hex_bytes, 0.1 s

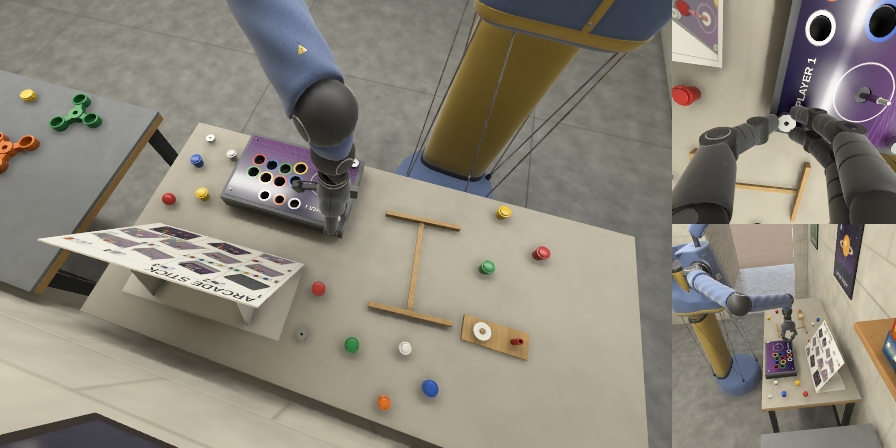R -10 684 313, 0 100 0, 14 0 99, 12, tips 0 -18 176, 15 17 178, -15 17 177. Base. Camera 765, -1 92 40, 100 1 0

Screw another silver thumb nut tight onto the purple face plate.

8097FE8017F57F5A53FF9800800800800800800800800800800800800
